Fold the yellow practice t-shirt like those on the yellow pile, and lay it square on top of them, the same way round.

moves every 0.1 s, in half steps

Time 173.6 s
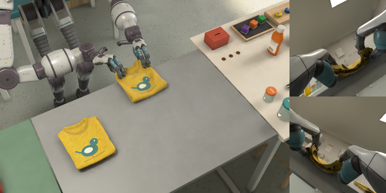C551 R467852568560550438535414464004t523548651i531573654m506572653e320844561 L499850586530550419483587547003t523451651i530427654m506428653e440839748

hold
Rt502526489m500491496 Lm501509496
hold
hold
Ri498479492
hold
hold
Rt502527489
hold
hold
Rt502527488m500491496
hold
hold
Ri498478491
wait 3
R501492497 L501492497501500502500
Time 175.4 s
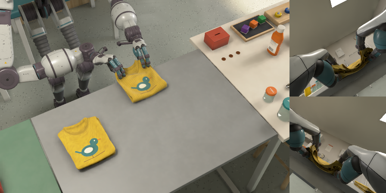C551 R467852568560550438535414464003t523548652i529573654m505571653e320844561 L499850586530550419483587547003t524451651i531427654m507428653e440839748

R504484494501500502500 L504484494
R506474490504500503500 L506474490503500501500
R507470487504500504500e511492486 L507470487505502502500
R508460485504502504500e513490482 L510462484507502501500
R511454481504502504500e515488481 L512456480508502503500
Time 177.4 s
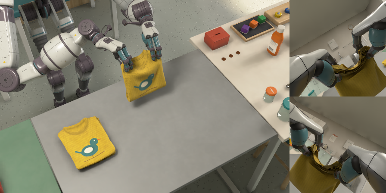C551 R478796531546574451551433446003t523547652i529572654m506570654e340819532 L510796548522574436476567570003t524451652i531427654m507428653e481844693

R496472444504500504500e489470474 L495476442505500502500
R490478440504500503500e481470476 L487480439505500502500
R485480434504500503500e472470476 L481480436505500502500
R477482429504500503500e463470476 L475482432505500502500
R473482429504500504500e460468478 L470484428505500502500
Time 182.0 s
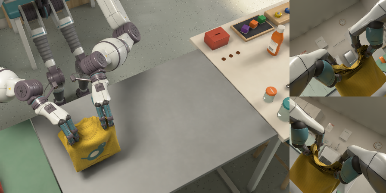C551 R428795436539582458556443440003t523547652i529572654m506570654e288785520 L460795454519582446473557577003t524451652i531427654m506429653e476815604

R501530502 L503530501497500499500
R501534502 L501532502
R500534500499500498500 L501532502
R498532501 L501528502497500499500e499512512
R496532506497500499500 L498530505e499516516
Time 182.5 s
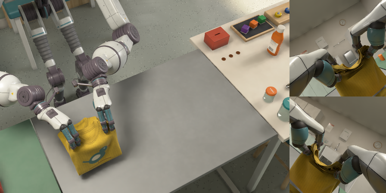C551 R428804436540581457555441441003t523547652i529572654m506570654e288790522 L461803455520581444474559576003t524451652i531427654m506429653e474819607

R495526512496500497500 L494528510496500497500e498520519
R491528518496500497500 L490526516495500498500e496524522
R488526520496500496500 L488526521495500498500
R486526525496500496500 L485526523495500498500
R482526527496500496500 L484524526494500496500
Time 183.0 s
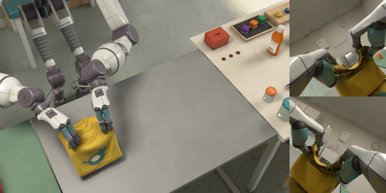C551 R426811442543578454553437443003t523547652i529572654m506570654e284797527 L458810459521578441474563573003t524451652i531427654m506429653e473825613

R482524527494500496500 L485524528494500496500
R483524529494500496500 L485524528493500499500
R485526528496500496500e479526529 L486524525493500499500
R486526525496500496500e480526528 L486526525494500496500
R487524522496500496500e483530529 L486524525494500496500
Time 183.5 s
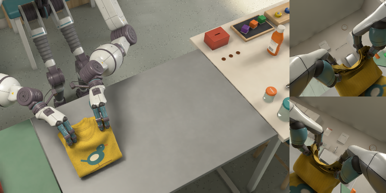C551 R421817448546574451551433446003t523547652i529572654m506570654e279804535 L454816466523573436476568569003t524451652i531427654m506429653e470833622

R488526524495500494500e485534532 L485524523495500498500
R486524525495500494500m501491496e487534536 L487522522493500499500
R486524525494500496500 L487522522492500497500
R486522525494500496500 L486524525494500496500m500509496
R486524525495500494500 L486522525494500496500e488522530
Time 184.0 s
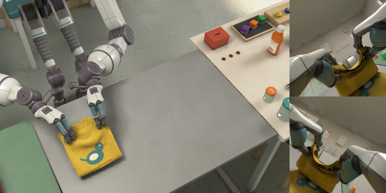C551 R418822455549569447548428450003t523547652i529572654m506570654e275812544 L450822472524569432477572565003t524451652i531427654m506429653e467840630

R485524523495500494500 L486522525492500497500e489522532
R485524523494500496500 L486522525492500497500
R486522525494500496500 L485522523494500496500t501473488
R486522525496500496500 L485522523495500498500
R485524523496502496500 L485522523495500498500
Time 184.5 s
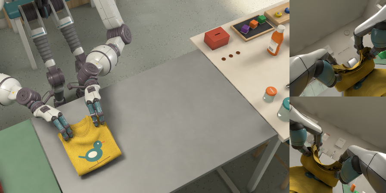C551 R414828461552565444545424453003t523548652i529572654m506570654e272822555 L446827478525564428479577561003t524451652i531427654m505429653e463845638

R485522523496502496500 L486522525495500498500
R488522524496500496500 L488520524495500498500
R488520521496500496500 L488518521495500498500
R489518519496500496500 L488518517495500498500
R490514516496500497500 L490516516495500498500e488512520
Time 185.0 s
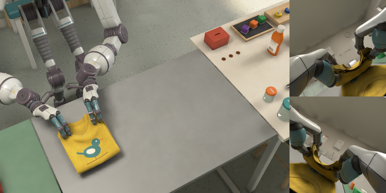C551 R411833467555560442541420456003t523548652i529572654m506570654e272831567 L443832484526560425480580557003t524451651i531427654m505429653e458850646

R491512513497500499500 L491514513e491508518
R493512513497500499500i500478491 L493510513497500499500e491506513
R494510510 L496508509
R495508507499500498500 L496508506
L499502503499500498500
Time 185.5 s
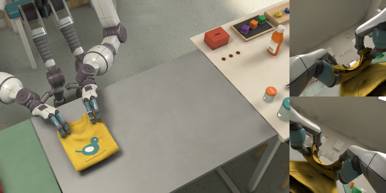C551 R409835469555559441541419457003t524548652i532572655m506570654e272835573 L442834486526559424481581556003t524451651i531427654m505429653e456852649

L498500501
hold
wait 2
R499502503 L499502503
R498504505 L498504505
R495506507 L496506506
